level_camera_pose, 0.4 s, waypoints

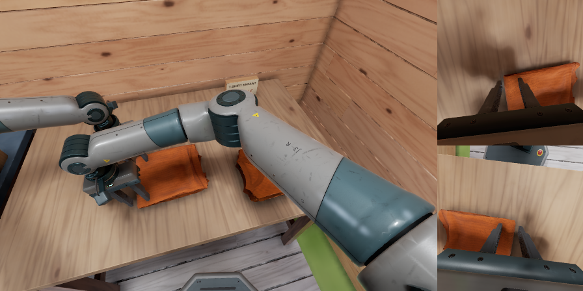R -253 609 272, 16 99 5, -95 17 -28, 43. L -292 610 424, 16 99 4, 95 -16 28, 44. Base. Camera 1440, 0 78 63, 100 0 0
R437652318516599505405517472043 L427652356516599504595484528044 B500500500

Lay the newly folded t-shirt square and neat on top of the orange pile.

R437656318516599505405517472043 L427656356516599505595483528040
